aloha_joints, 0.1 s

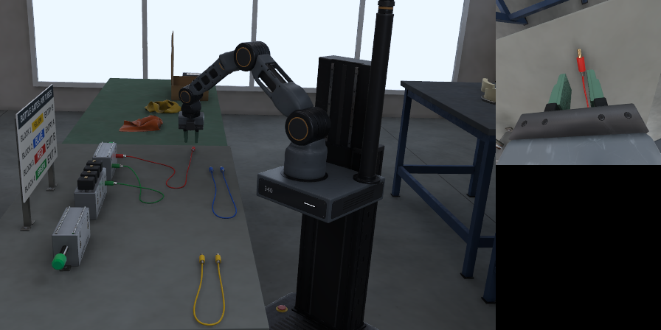R joints 86 45 83 -12 46 58, 74 -559 57, -14 -14 -98, -71 71 0, 30. Torso joints 508. Base. Camera 1536 1131 699, -69 -65 -32, -70 72 4
[1.494, 0.782, 1.447, -0.217, 0.797, 1.006, 0.31, 0.508, 0.000, 0.000, 0.000]

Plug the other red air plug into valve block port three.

[1.500, 0.794, 1.455, -0.234, 0.773, 1.022, 0.31, 0.508, 0.000, 0.000, 0.000]
